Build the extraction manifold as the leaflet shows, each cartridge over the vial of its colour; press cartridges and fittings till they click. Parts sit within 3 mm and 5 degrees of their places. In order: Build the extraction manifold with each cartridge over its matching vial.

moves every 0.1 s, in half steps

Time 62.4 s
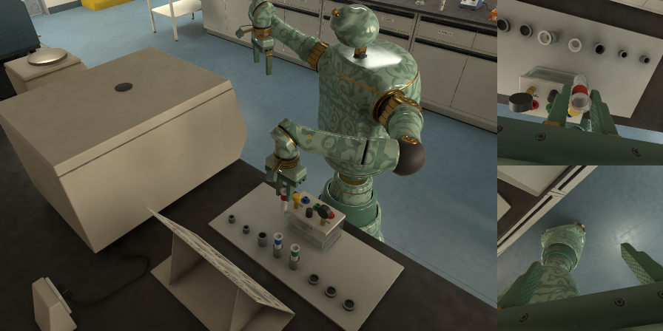C540 R511659591500600499463500593110e512634657 L524692446500600499428500569027e592642428

L582432509
L589442510
L596462509500500497500
L599486509
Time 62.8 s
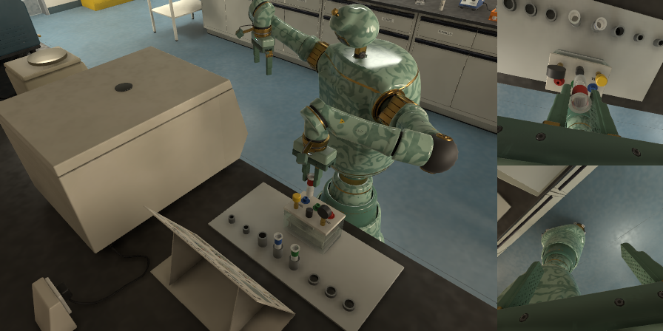C540 R511659591500600499463501593110e512634657 L544681449500600499428500569027e609639426

L594520511
L582548509
L554564505
L525566501
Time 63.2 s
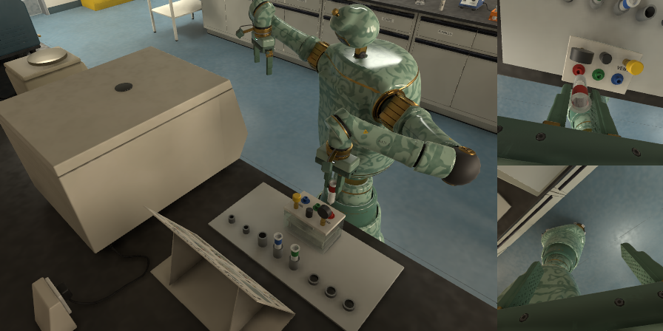C540 R511659591500600499463500593110e512634657 L558692450501600499428501569027e623647424

L508542500
hold
hold
hold
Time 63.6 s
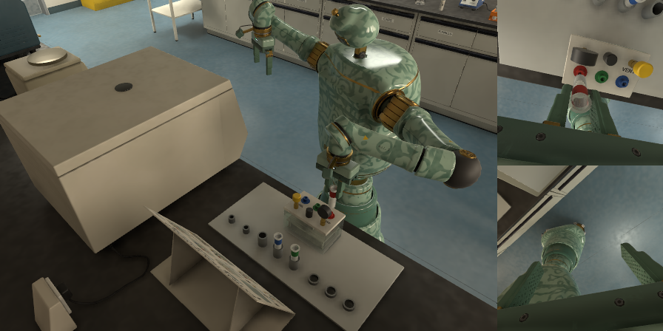C540 R511659591500600499463500593110e512634657 L559695450501600499428501569027e625650424

L500508500
L499518499501502501500
L500522500
L501520501
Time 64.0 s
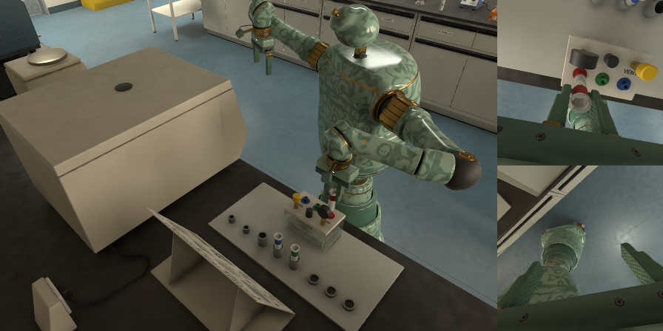C540 R511659591500600499463500593110e512634657 L559699450500600500428500570027e625651424

L501518501
L500522500
L500528500
L500532500
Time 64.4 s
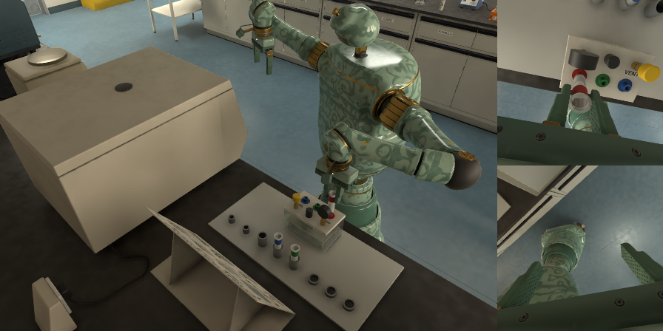C540 R511659592500600499463501593110e512634657 L559701450500600499428500570027e625652423

L501532499
hold
hold
L501512499
L501500499501500499510
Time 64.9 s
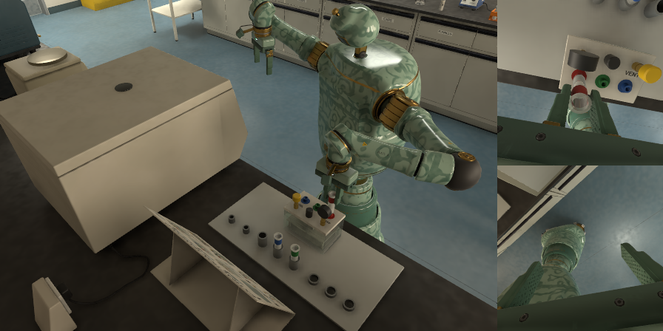C540 R511659592500600499463501593110e512634657 L558702450500600500428500570027e626652423

L501498499501500499508
L503494500
L503474500
L499452499
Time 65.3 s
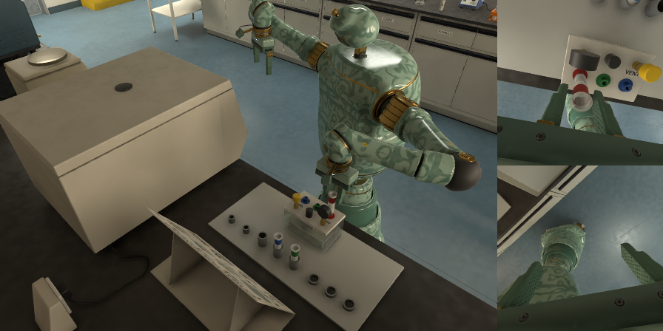C540 R511659591500600499463500593110e512634657 L559700450500600500428500570035e626652423

L489440491
L478440479499500499509
L456452459
L440476444500500500500
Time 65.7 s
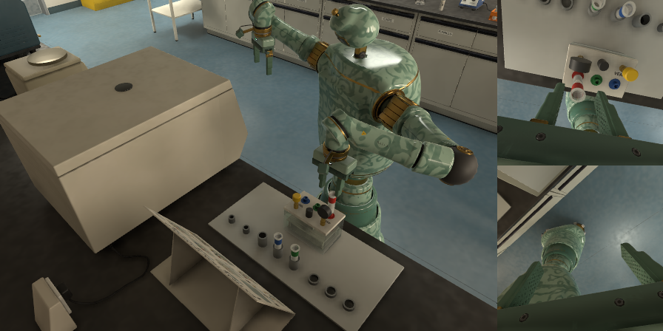C540 R511659591500600499463500593110e512634657 L553687445500600500428500570044e621646424

L434514441
L438544443
L447566449e463514499
L452576454499498501500e466516499
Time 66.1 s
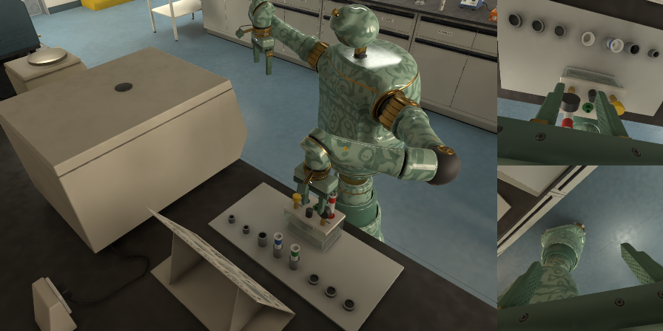C540 R511659591500600499463500593110e512634657 L540695433501600501428500569044e611647424

L456582459
L459584462
L466574466
L473560474
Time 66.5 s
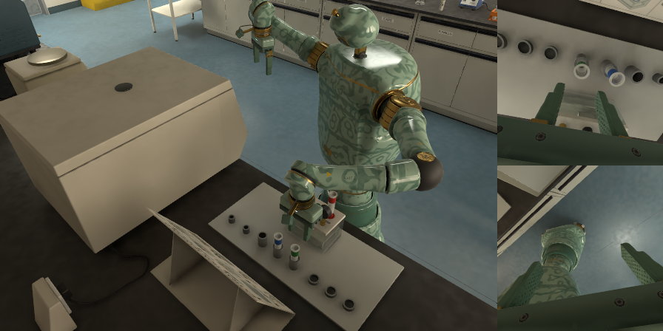C540 R511659591500600499463500593110e512634657 L531712424501600500428501569044e603652424

L485536484
hold
hold
hold
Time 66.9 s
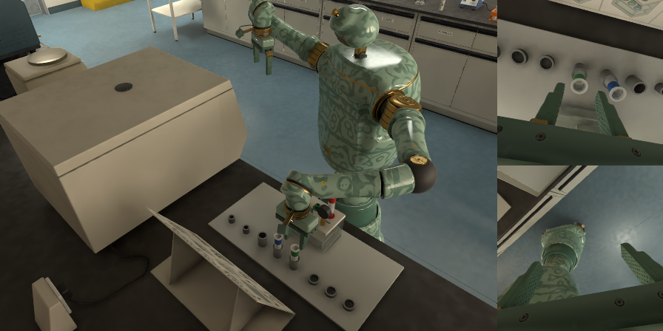C540 R511659591500600499463500593110e512634657 L529716422501600500428501569044e601654424

L501516501
L503532500499500501500
L503540500
L503540500
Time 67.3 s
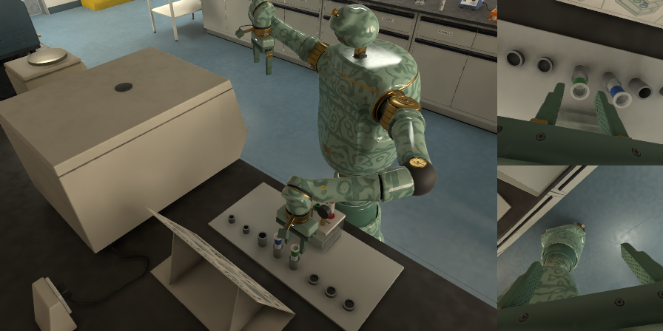C540 R511659591500600499463500593110e512634657 L530722422500600499428501569044e601656424

L500534500
L500528500
L500516500
hold
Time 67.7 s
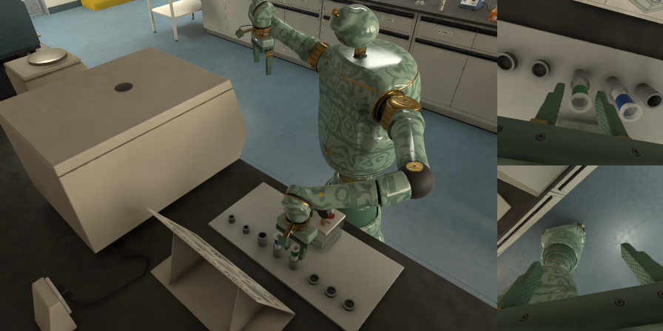C540 R511659591500600499463500593110e512634657 L530729422500600499428501569044e600658424

hold
L501498501501500501468
hold
hold
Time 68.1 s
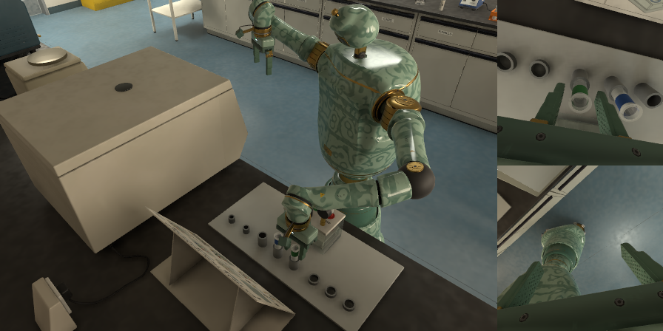C540 R511659591500600499463500593110e512634657 L530729422500600500428500569044e601659424

L500500500
hold
hold
hold
hold
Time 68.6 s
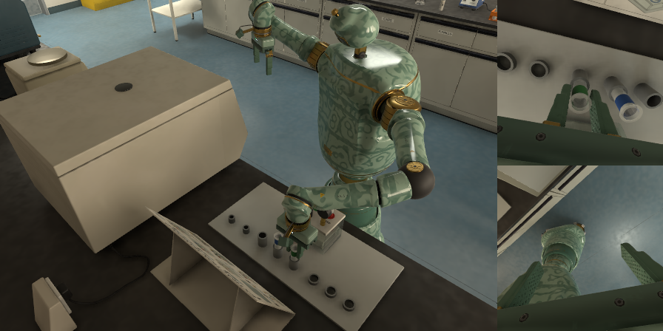C540 R511659591500600499463500593110e512634657 L530729422500600500428500569027e601659424

L501474501
L501446501
L503432503
L507426507
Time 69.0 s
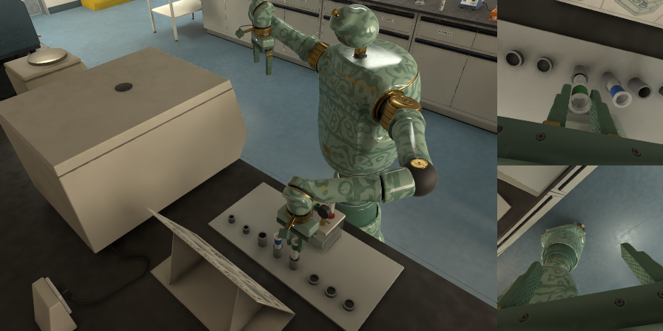C540 R511659591500600499463500593110e512634657 L530719422499600500428500569027e602655424

L513416520499500499500
L521408535e517460501
Re500500500 L528406548e521458502
L533410556e523462504
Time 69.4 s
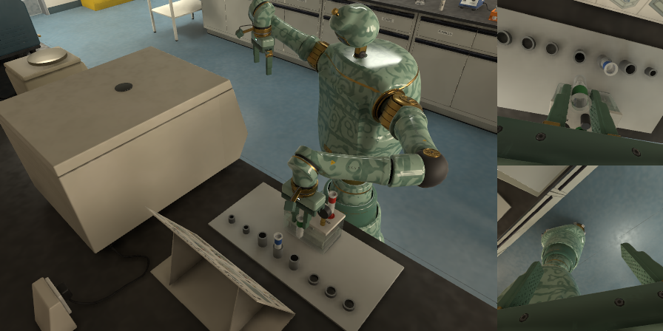C540 R511659591500600499463500593110e512634657 L534700429499600499428500569027e606647424

L541430568
L547450580
L552482588501502499500
L555512591
